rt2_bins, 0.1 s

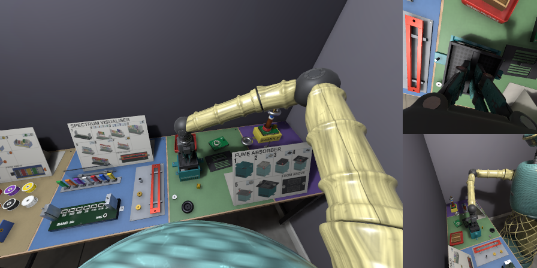R 622 133 149, 0 0 -100, 28 -96 0, 11. Base. Head 6 46. Camera 131 8 848, 69 7 -72, 10 -99 0

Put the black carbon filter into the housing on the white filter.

0 128 128 124 128 128 128 255 128 128 128 128 128
